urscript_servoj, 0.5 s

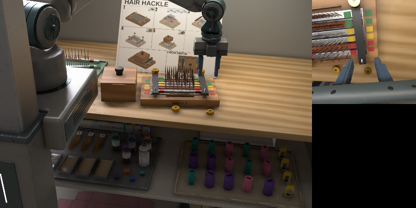R joints 13 76 -69 88 75 70 76, 416 -451 117, 0 0 -100, 15 -99 0, 44. Torso joints 585. Base. Camera -883 -466 716, 86 13 -49, 16 -99 2
servoj([0.2231, 1.3341, -1.2047, 1.5429, 1.3029, 1.2225, 1.3214])
rq_move(153)
set_torso([0.585])
set_base([0.000, 0.000, 0.0000])

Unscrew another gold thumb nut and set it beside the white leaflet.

servoj([0.1555, 1.4253, -1.2617, 1.2911, 1.3379, 1.3162, 2.4717])
set_base([0.000, 0.000, 0.0004])
